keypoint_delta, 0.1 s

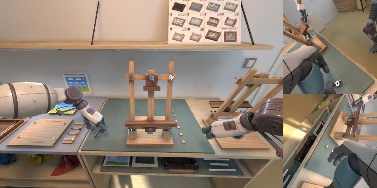R 383 441 369, 44 78 44, -89 31 33, 78, tips 21 9 153, 34 107 155, 9 107 154. L -268 535 481, -3 100 6, -97 -4 23, 14, tips 24 -34 133, 26 -83 135, 8 -54 93. Base. Head 0 30. Camera 1444, 0 50 87, 100 0 0

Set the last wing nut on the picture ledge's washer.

R500500499500500501500499501t500500500i500500500m500500500 L493513514509501490500499491t500500500i500500500m500500500 B500500500
